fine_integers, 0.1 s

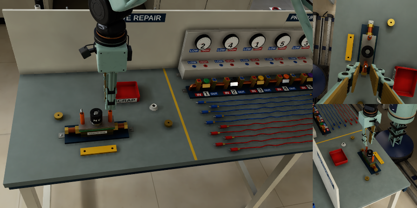R 699 489 173, -1 0 -100, 100 0 -1, 30. Camera 5 567 876, 66 -23 -71, -21 -97 12
69922,48946,17254,-22181,-22082,91,3003

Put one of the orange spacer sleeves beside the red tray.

70196,48833,12954,-22258,-22172,7,3003
